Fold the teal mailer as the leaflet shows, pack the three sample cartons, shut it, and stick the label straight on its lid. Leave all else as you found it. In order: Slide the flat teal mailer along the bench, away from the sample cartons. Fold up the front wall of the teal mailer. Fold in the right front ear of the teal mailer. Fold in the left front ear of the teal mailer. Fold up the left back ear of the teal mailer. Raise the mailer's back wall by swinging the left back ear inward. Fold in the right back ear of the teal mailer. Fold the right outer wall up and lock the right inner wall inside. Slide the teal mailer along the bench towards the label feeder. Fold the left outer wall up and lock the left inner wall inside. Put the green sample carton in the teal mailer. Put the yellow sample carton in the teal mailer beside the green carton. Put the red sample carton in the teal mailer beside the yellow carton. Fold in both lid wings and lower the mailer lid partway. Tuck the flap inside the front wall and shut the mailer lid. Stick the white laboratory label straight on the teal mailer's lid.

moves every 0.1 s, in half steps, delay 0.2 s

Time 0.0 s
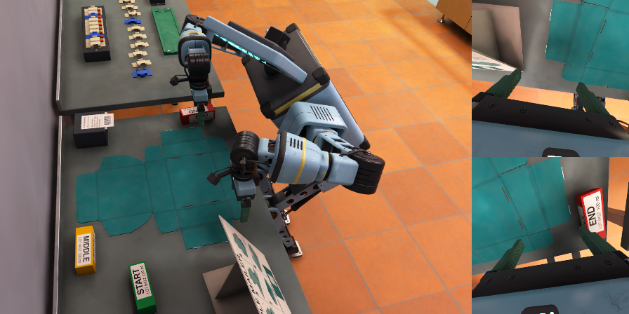C545 R479740544499600500480500598110e471695620 L515729434500600499480501598110e591687429

hold
R500498500 L500498500
R500490500e499504499 L500490500e501494499
R500480500e497502497 L500480500e500486497
R500472500e500492497 L501472501e500478497
R500464500e501484496 L501464501e501468499
R501456501e504478496 L501456499e503460500
R500450500e504472496 L500450500e501456501
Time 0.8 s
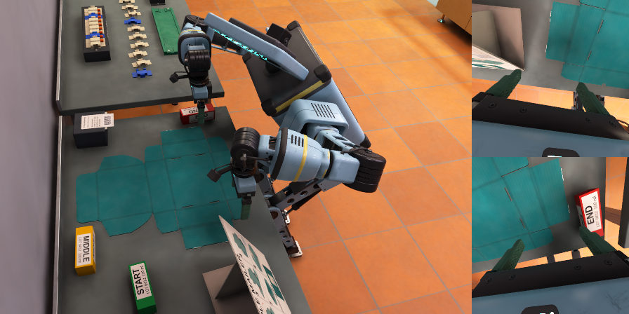C545 R479736544499600500480500598110e471695619 L515725434500600499480501598110e591684429

R500450500e504470496 L500450500e500454503
R500452500e504468496 L500454500499500501500e503456503
R500458500499500501500e506468497 L500456500e503458503
R500462500e504470499 L500462500e501462501
R500462500e506468497 L500462500e500462500
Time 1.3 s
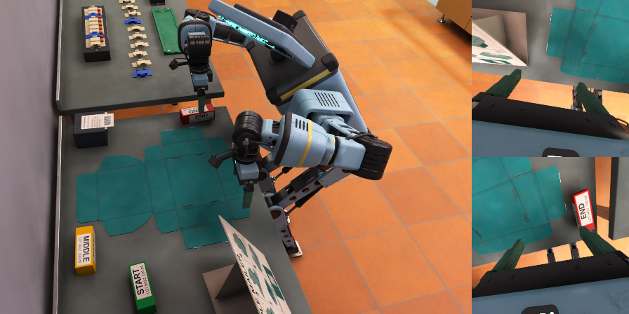C545 R479722544499600500480500598110e472687618 L515712434499600499480501598110e591672430

R500460500e504466496 L499460499e501460501
R500462500e506468497 L500462500e501460501
R500462500e506468497 L500462500e501460501
R500458500501500501500e506464497 L500458500e501458501
R500458500e506464497 L500458500e503456503
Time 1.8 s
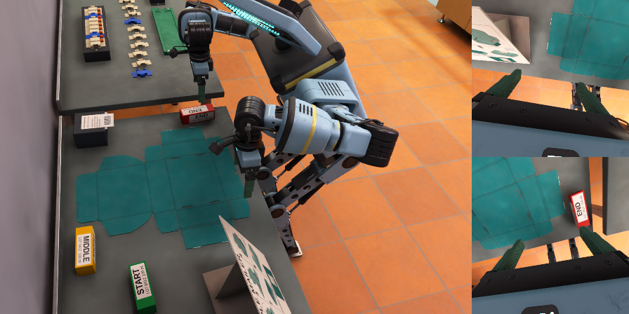C545 R479711544498600500480500598110e473677618 L515700434499600499480501598110e591659430

R500458500e507464499 L500458500501500501500e503456503
R500460500e506466500 L500460500e503458503
R500462500e506466500 L500460500e501458501
R501458499e508462500 L500458500e503454503
R501458499e508460500 L501458499e503452503
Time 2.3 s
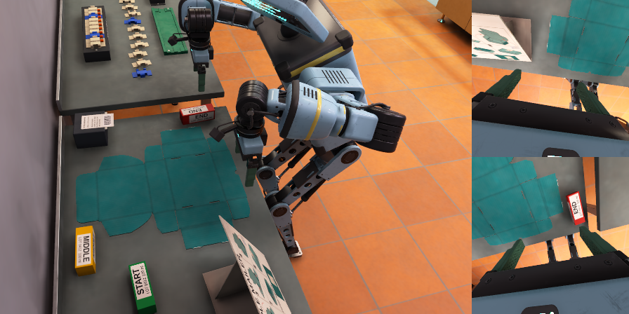C545 R479699544498600500480499598110e475667617 L515689434498600499480500598110e592647431

R500458500499500501500e510460501 L503458500e503452503
R500456500e510460501 L501458501499500501500e504452504
R500458500e511462500 L500460500e504452504
R501460501e513462499 L500460500e503452503
R501458501e517460500 L501456499e504448504
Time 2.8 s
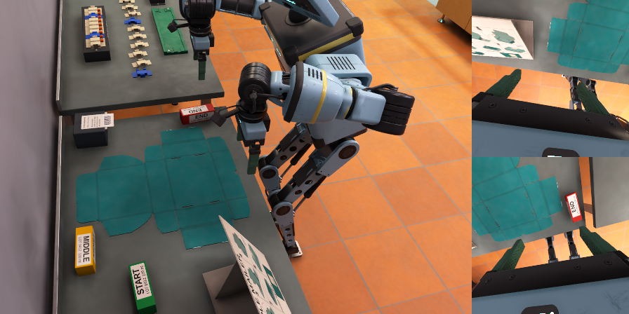C545 R479689544497600500480500598110e477658617 L515678434498600499480501598110e593637432

R500460500e520458500 L501460499e504444507
R500460500e521460499 L500460500e503442508
R500460500e524462499 L500460500e501442510
R500466500e527466499 L500464500e501444510
R499476499e530470499 L499476499e499448510
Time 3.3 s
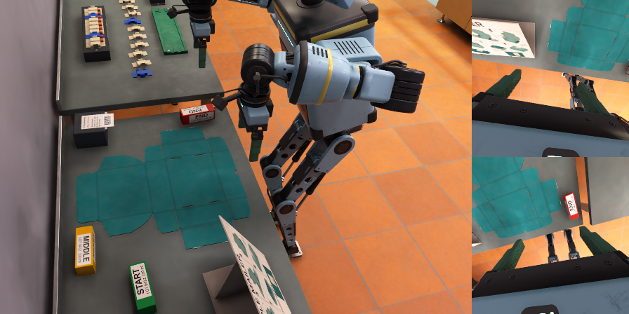C545 R479678544497600500480500598110e482648617 L516667434498600499480501598110e593622433

R499486499500500497500e525484497 L497486500501500499500e496460510
R497498500e514502494 L497498500500500497500e492480506
R497508500e503514494 L496504499500500497500e492498500
R497502500500500500500e499506496
Re499498499 L501496499
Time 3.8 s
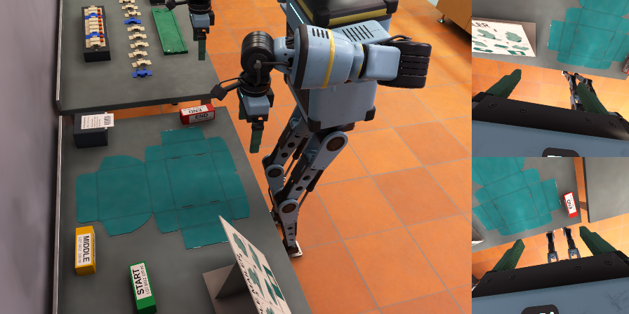C545 R479672544499600500480500598110e488642617 L515662434499600499480501598110e592611436

hold
hold
R500496500 B500501500
B498504500
B495508501
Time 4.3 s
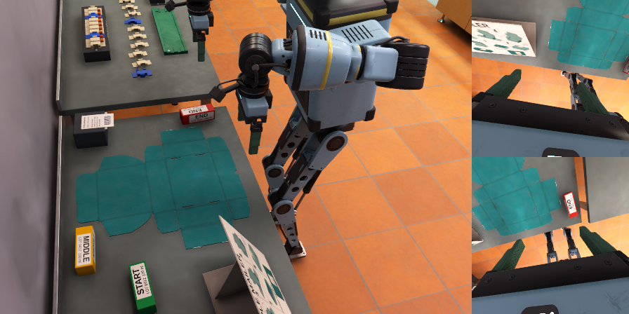C545 R479673544499600500480500598110e488643616 L515662434500600499480501598110e592611435

B492514501
B489519501
B486523501
B484527502
B482530502
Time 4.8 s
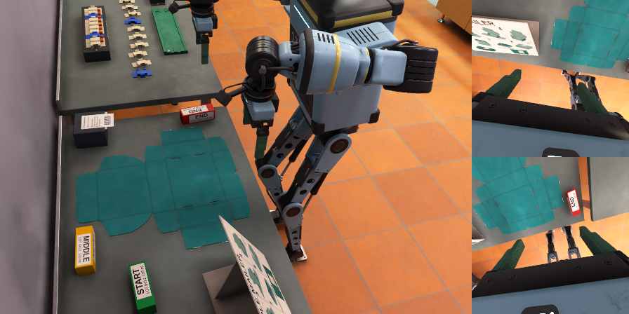C545 R483673539499600500480500598110e492643611 L519662429500600499480501598110e597611431

B480533502
B479535502
B479536502
B479537502
B478537502
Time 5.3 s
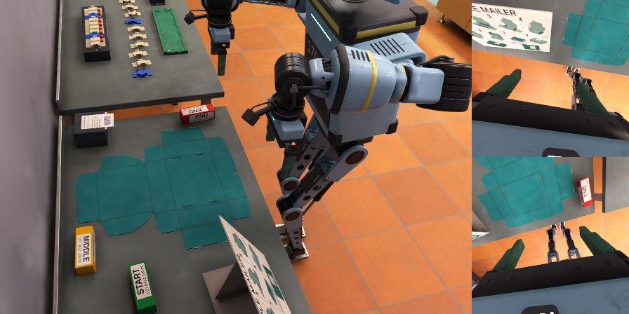C545 R498673522499600500479500598110e508643593 L535662412499600499479501598110e614611413

B479536502
L501498501 B480534502
B481532502
B482529502
B484526501
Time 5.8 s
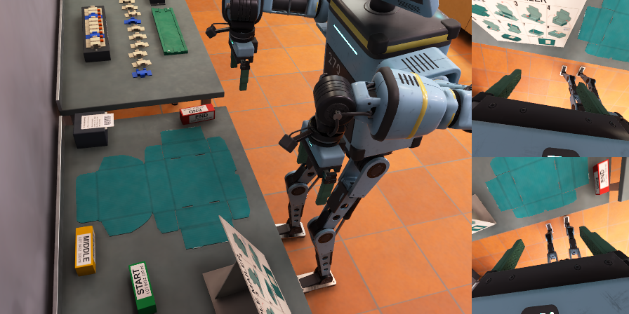C545 R512673506499600500479500598110e520643579 L550662397499600499478501598110e627611400

B487522501
B490518501
B493513501
B496508500
hold
